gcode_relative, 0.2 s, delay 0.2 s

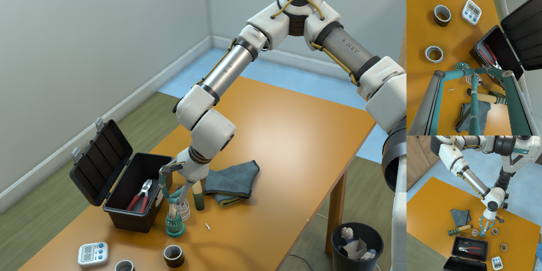R 617 -116 134, 50 -4 -86, 35 -90 25, 4, tips 0 -7 199, 8 4 199, -8 5 199. Camera 132 695 1058, 33 -72 -62, -93 -35 -9

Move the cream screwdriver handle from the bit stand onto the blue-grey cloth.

G91 G1 X-11.4 Y-7.2 Z23.4 A0.0 B0.0 C0.0 S0.0
